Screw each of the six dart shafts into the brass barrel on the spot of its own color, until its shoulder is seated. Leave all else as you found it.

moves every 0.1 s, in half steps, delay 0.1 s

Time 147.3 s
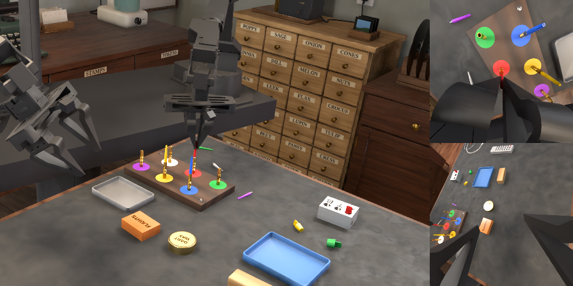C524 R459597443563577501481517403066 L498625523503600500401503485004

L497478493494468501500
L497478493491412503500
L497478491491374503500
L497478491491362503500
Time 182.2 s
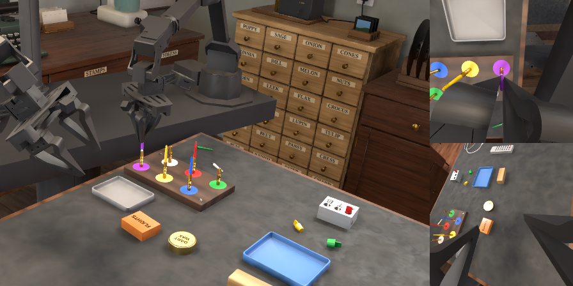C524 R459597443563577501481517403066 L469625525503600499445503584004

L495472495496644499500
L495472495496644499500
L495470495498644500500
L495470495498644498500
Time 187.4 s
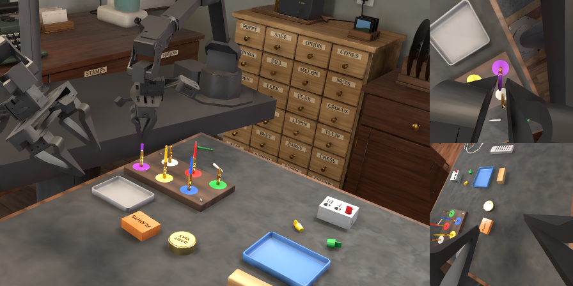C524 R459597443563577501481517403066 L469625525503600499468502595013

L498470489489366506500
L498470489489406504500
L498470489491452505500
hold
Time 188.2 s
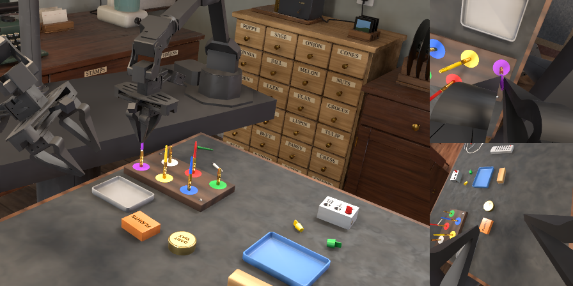C524 R459597443563577501481517403066 L469625525503600499420503560004

L495470491496640499500
L493470493496642499500
L493470493496642499500
L493470493498642500500
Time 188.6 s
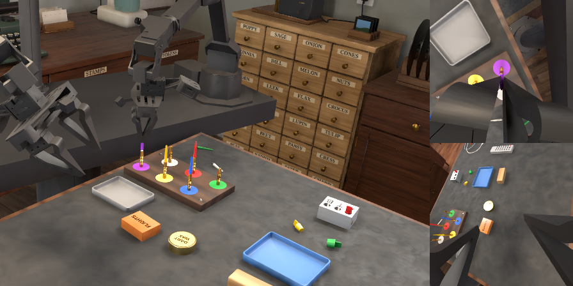C524 R459597443563577501481517403066 L469625525503600499490502600004

L493470495498642500500
L493470495498642500500
L493470495498642498500
L495470495498642498500
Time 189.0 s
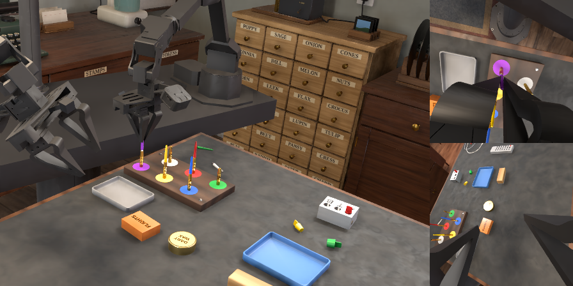C524 R459597443563577501481517403066 L469625524503600498569499573004

L495470495498642498500
L497470495498644498500
L499470496498642498500
L499470496498642498500
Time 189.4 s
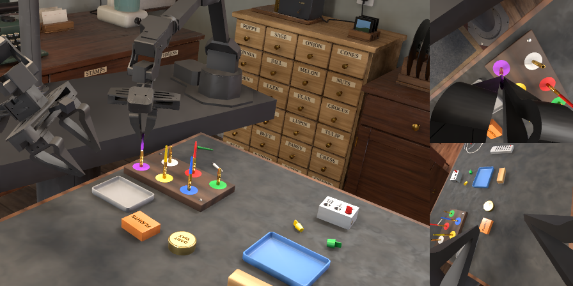C524 R459597443563577501481517403066 L469625524503600498600497496004

L499470496498642498500
L499470496498642498500
L499470496498642498500
L499470496498642498500
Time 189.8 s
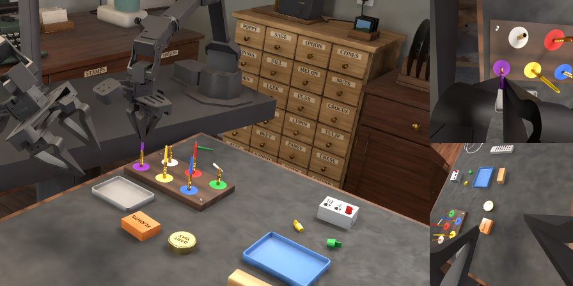C524 R459597443563577501481517403066 L469625524503600498562497422004

L499470496498642498500
L499470496498640498500
L501470496498640498500
L499470494498642498500
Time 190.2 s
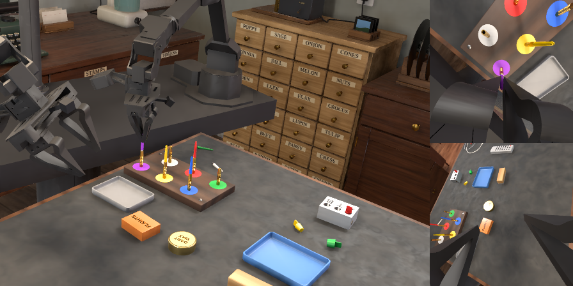C524 R459597443563577501481517403066 L469625525503600498482499402004

L499470494498642498500
L499470494498642498500
L499470494496640497500
L499470494496642499500
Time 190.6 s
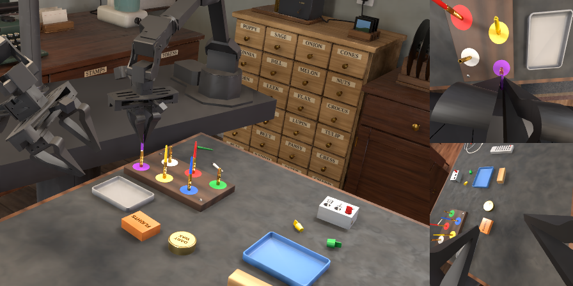C524 R459597443563577501481517403066 L469625525503600499414502449004

L499470494496634499500
L499470494496594499500
L497470493494540501510
L497470493491468503509
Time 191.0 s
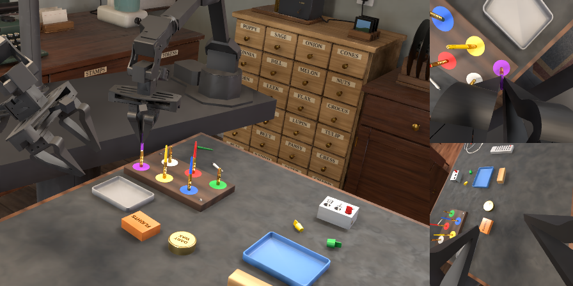C524 R459597443563577501481517403066 L469625525503600499401503516004

L497470493491412505500
L497470493491374507500
L497470493489362506500
L497470493489360506500
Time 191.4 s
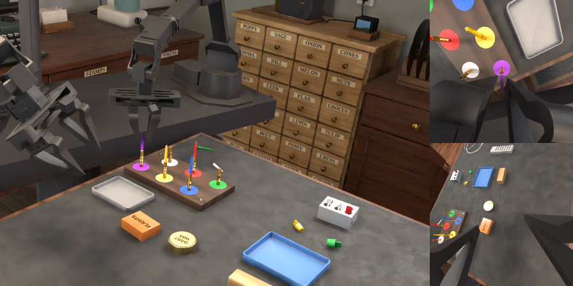C524 R459597443563577501481517403066 L469625525503600499406503466014

L497470491489360506500
L497470491489358506500
L497470491491358507500
L497472491491358507500
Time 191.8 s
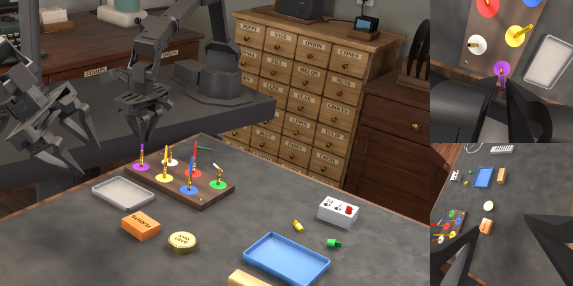C524 R459597443563577501481517403066 L469625525503600499463500407013

L497472491491358507500
L497472491489358506500
L497472491489358506500
L497472491489358506500
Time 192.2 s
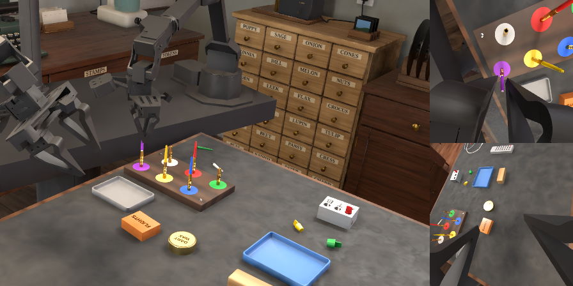C524 R459597443563577501481517403066 L469625525503600499546498411013

L497472491489358506500
L497472491489358506500
L497472491489360506500
L497472491489360506500
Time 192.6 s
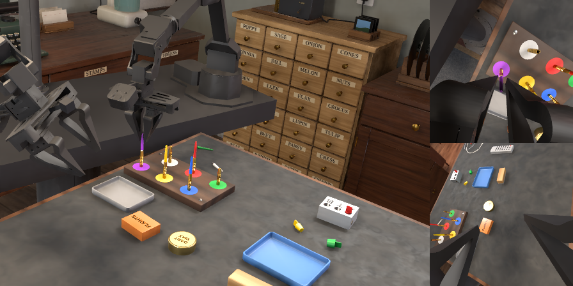C524 R459597443563577501481517403066 L469625525503600499597497476013

L497472491489358506500
L497472491489358506500
L497472491489358506500
L495472491489358506500
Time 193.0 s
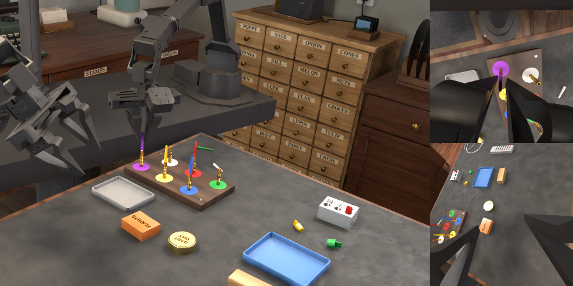C524 R459597443563577501481517403066 L469625525503600499582498558013

L495472491489358506500
L495472491489358506500
L497472491489360506500
L497472491489360506500
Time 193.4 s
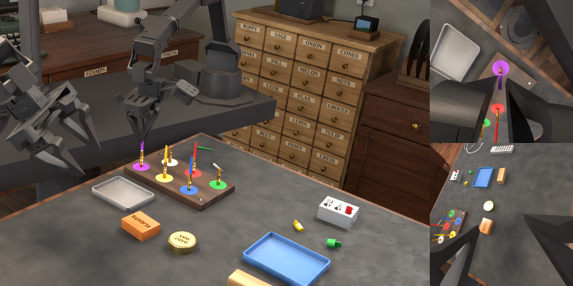C524 R459597443563577501481517403066 L469625525503600499510501600013

L497472491489360506500
L497472491489358506500
L497472491489366506500
L497472491491404507500
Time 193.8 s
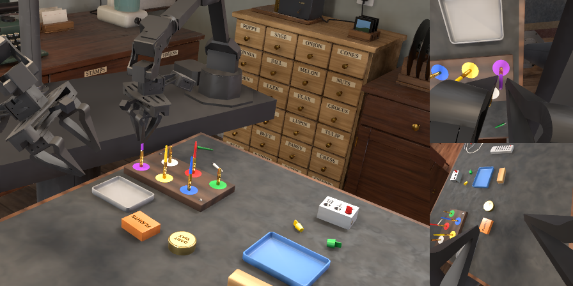C524 R459597443563577501481517403066 L469625525503600499432503573013

hold
hold
L497472491493496503500
hold
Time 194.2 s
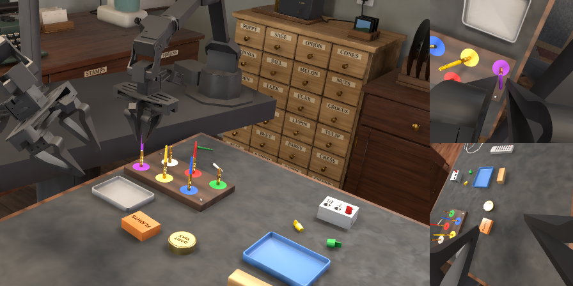C524 R459597443563577501481517403066 L469625525503600499413503549013

L497472491493506503487
L499472492494546501500
L499472492496592499500
L497472491496628499500
L497472491496640499500
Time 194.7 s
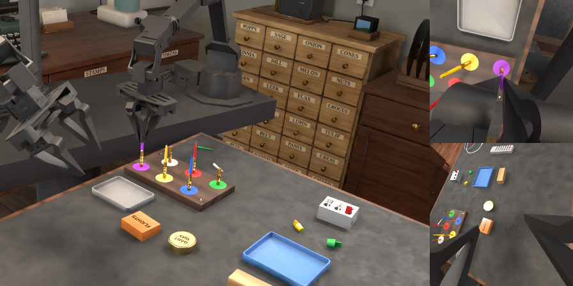C524 R459597443563577501481517403066 L469625525503600499426503567004

L497470491496642499500
L497470493496642497500
L497470493498640498500
L497470493498642498500
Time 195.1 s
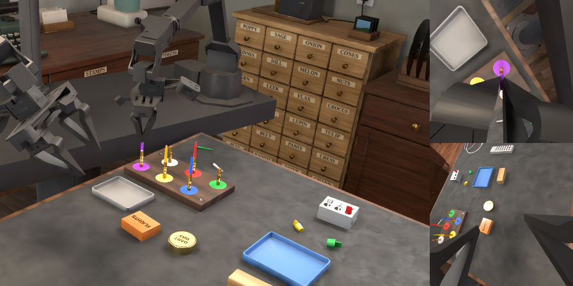C524 R459597443563577501481517403066 L469625524503600498501501600004

L497472493498642498500
L497472493498642498500
L497470493498642498500
L497470493498642498500
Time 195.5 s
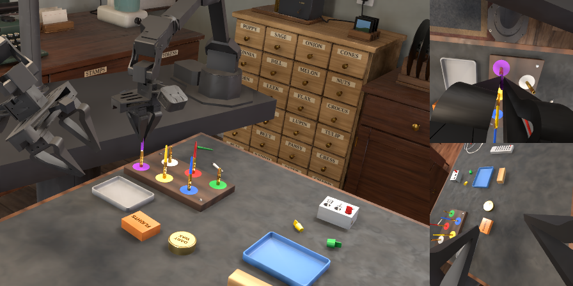C524 R459597443563577501481517403066 L469625524503600498576499565004

L497470493498642498500
L497470493498642498500
L499470496498642498500
L499470496498642498500
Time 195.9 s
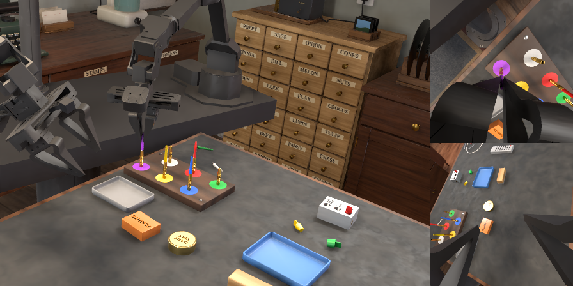C524 R459597443563577501481517403066 L469625524503600498599497485004

L499470496498642498500
L501470496498642498500
L501472494498642498500
L501472494498640498500
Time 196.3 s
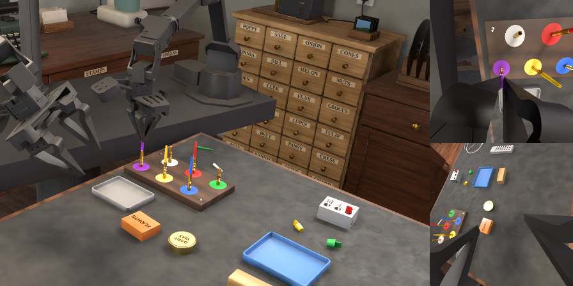C524 R459597443563577501481517403066 L469625524503600498553497416004

L499472494498640498500
L499472494498640498500
L499472494498642498500
L499472494498642498500
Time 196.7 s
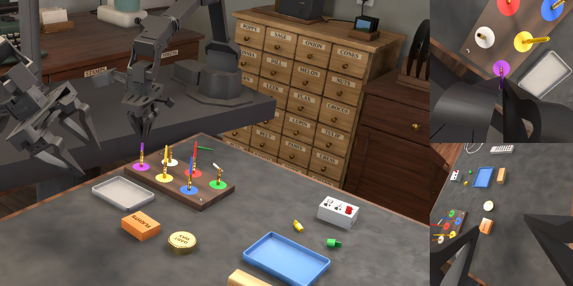C524 R459597443563577501481517403066 L469625525503600498472499404004

L499472494498642498500
L499472492498642498500
L499472492498642498500
L499472492496634499500
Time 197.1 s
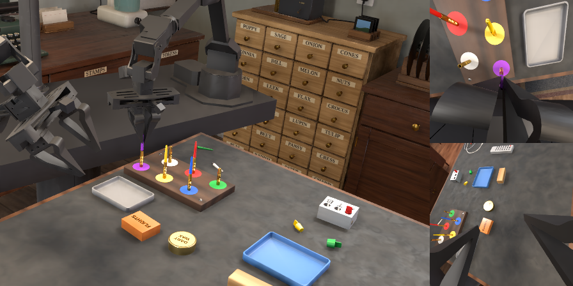C524 R459597443563577501481517403066 L469625525503600499409502459004

L499472492496594499500
L499472492494540501510
L499470492493466503500
L499470492491410505500
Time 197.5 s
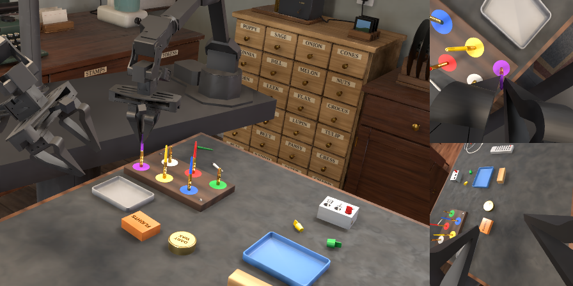C524 R459597443563577501481517403066 L469625525503600499402503517014

L497470491491374507500
L497472491489362506500
L497472491489358506500
L497470491489358506500
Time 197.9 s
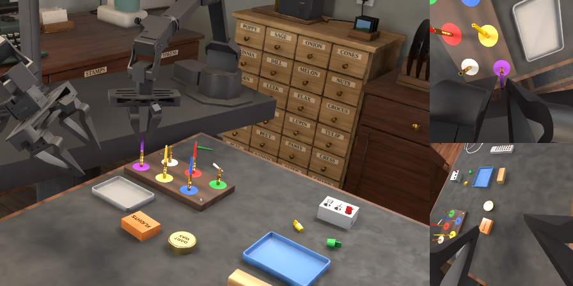C524 R459597443563577501481517403066 L469625525503600499410502457014

L497470491491358507500
L497470493491358507500
L497470493491358507500
L497470491489358506500
